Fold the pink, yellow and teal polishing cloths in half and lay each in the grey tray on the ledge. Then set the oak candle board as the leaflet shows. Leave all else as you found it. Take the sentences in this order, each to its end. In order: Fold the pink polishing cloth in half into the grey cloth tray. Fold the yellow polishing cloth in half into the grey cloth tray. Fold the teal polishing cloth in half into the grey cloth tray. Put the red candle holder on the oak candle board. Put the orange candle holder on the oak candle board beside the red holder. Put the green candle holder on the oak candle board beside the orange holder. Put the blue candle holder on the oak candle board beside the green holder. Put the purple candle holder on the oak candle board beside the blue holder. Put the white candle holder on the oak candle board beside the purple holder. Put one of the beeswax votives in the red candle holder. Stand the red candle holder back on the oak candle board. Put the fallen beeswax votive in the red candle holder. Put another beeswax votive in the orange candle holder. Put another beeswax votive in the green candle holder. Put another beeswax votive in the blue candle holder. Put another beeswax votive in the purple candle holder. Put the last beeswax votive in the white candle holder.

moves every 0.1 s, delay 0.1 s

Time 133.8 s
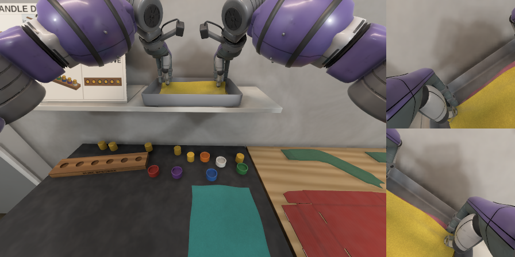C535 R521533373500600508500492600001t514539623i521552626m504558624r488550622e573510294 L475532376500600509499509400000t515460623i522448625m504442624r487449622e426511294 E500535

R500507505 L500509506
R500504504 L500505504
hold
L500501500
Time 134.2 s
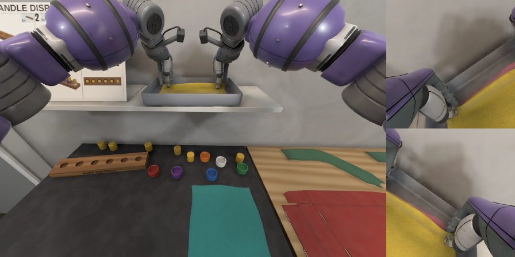C535 R521535375500600509500491600001t514539623i521552626m504558624r488550622e572512294 L475534378500600509499509400000t515460623i522448625m504442624r487449622e427512295 E500535

R500501500
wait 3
Rt502507498i500494498r500502500 Lt501493498i498506498m500499500r500499500
Rt501499500i500502500m500504501r499508501 Lt500501500i499497500m500496501r500493500
Rt501491501i500513501m500507501r500511500 Lt500510501i499486501m500493501r500490500
Rt501488502i500512500m500508501r500514500 Lt501513501i500488499m500492501r500485500
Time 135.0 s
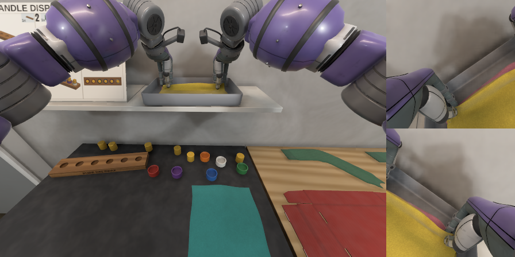C535 R521535375500600509500491600002t514539623i521552626m504559624r488553622e572512295 L475534378500600509499509400001t514461623i521448626m504441624r487448622e427513295 E500535

Rt500489501i500514499r500510500 Li500488500
Ri500506499
hold
Rr500501500
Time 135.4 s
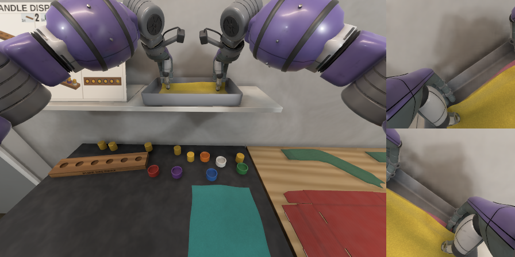C535 R522535375500600509500491600025t515527624i521567625m504567625r487566622e572512295 L475534378500600509499509400025t515473624i521433626m504433625r487433622e427513295 E500535

hold
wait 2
R500498505501500500500 L500496503501500500500
R500495509502500500500 L500492506502500500500
R500489513503500500500 L500485506504500500500
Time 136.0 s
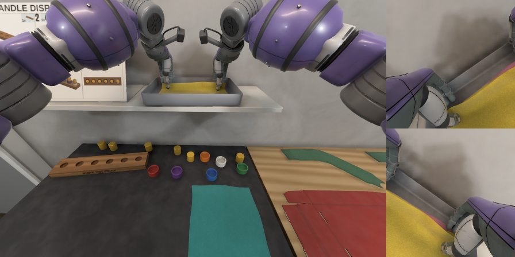C535 R522535376500600509500491600025t515527624i521567625m504567625r487567622e571512295 L475533379500599510499510401026t515473624i521433626m504433625r487433622e427512295 E500535

R500484513504500500500 L501480504505500500500
R500479508504500500500 L500476500505500500500
R500477500504500500500 L500478495504500500500
R500477491504500500500 L500482488
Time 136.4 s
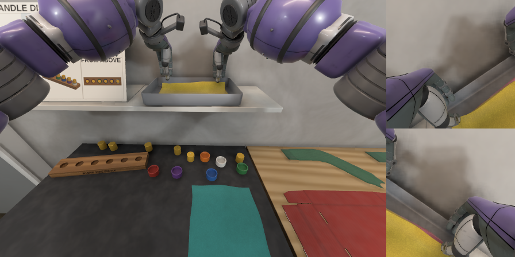C535 R521528381500599514500486599025t515527624i521567625m504567625r487567622e568509295 L475525380500599516499516401026t515473624i521433626m504433625r487433622e429510294 E500535

R500482484503500500500 L500487482501500500500
R500487479 L500490478501500500500
R500490477501500500500 L500491478e485495492
R500491477 L499491478501500500500e486493492
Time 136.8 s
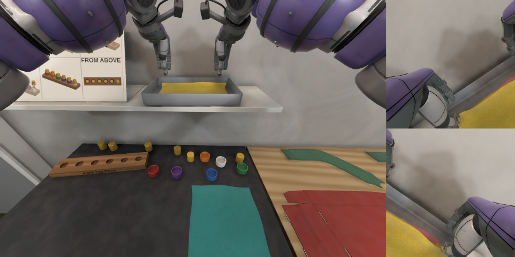C535 R521520374500598518500482598025t515527624i521567625m504567625r487567622e571506293 L475519372500598519499519402026t515473624i521433626m504433625r487433622e424507292 E500535

R500490477501500500500 L500492478e487495492
R500491476 L500492478500500500500e490494493
R500491476 L500491478500500500500
R500491478500500500500 L500491479
